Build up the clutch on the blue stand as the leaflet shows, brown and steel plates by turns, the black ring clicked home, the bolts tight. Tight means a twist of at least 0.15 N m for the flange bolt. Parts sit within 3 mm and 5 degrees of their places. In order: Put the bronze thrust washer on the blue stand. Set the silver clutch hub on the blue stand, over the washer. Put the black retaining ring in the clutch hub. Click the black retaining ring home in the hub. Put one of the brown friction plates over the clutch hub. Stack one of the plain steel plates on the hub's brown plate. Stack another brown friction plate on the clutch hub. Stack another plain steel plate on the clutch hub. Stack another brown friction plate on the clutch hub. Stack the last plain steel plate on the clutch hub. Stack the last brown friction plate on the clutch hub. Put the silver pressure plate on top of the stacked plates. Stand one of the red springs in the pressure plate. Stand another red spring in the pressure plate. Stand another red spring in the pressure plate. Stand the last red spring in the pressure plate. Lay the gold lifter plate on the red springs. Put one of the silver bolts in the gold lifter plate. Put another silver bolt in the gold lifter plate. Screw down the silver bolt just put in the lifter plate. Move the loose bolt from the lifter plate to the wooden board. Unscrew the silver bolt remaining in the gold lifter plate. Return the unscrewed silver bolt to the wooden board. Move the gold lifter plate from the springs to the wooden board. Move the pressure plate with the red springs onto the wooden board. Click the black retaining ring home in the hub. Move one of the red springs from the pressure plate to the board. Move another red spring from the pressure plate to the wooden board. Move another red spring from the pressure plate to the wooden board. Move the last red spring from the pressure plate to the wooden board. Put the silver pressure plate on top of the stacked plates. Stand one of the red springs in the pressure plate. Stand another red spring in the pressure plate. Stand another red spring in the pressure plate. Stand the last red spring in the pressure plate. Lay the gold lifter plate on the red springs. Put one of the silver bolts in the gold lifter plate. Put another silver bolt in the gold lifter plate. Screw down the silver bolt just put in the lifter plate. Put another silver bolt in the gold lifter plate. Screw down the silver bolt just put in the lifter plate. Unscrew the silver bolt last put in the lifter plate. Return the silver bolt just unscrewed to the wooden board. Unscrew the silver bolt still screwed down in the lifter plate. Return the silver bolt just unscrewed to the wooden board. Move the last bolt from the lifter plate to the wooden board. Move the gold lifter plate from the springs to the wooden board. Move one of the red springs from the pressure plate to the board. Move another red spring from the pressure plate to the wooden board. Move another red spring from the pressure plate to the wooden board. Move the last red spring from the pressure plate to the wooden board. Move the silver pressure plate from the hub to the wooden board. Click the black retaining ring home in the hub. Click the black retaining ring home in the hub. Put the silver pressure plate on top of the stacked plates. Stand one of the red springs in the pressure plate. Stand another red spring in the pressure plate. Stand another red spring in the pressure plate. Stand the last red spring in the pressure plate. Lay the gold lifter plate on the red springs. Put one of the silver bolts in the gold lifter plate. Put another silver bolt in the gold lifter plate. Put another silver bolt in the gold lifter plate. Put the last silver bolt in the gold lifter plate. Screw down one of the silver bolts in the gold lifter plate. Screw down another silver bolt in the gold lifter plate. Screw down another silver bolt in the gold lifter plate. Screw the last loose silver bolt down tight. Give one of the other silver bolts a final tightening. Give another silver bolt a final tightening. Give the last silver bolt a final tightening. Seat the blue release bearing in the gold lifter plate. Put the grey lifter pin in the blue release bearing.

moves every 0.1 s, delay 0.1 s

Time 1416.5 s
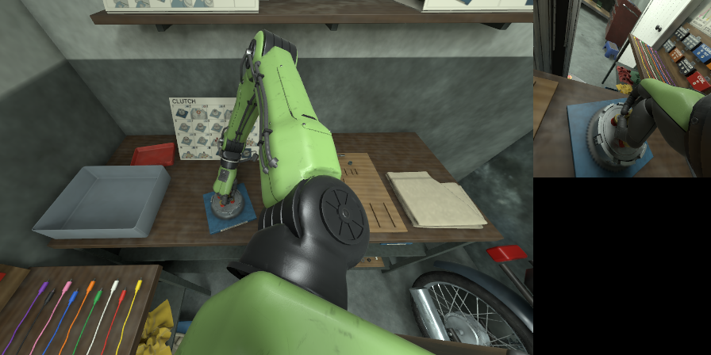C552 R468650339500600500460500408002t517534606i519558608m506545564r489542557e506537354 E434552

Rt502498500i499502500m500500502r500500502
Rm500499502
Rt502500500i500499500r500500502
Rt500503499i500496499m500500502
Rt500506499i501493499
